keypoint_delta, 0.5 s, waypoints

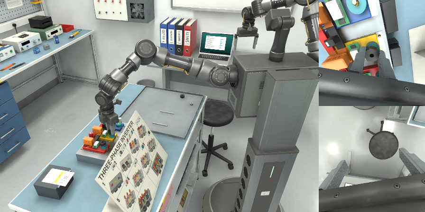R 517 581 1522, 0 100 0, -100 0 -5, 110. L -274 823 1020, 0 100 1, 68 1 -73, 26. Base. Camera 928, -2 55 83, 100 3 0

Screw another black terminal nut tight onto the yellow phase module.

R501500500 L500498500472500513530501486 B500500500
